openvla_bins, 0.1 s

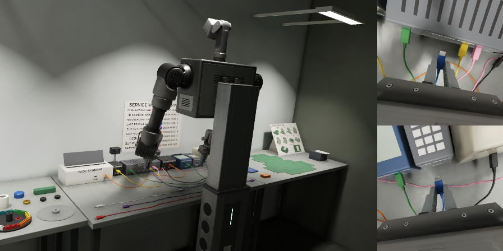R 97 247 2185, -27 88 39, 80 -3 60, 16. L -257 254 1942, -28 88 38, 77 -3 63, 16. Base. Camera 1436, 10 -98 -17

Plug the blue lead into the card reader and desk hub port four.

126 132 132 128 128 128 0 128 133 133 128 128 128 0 128 128 128
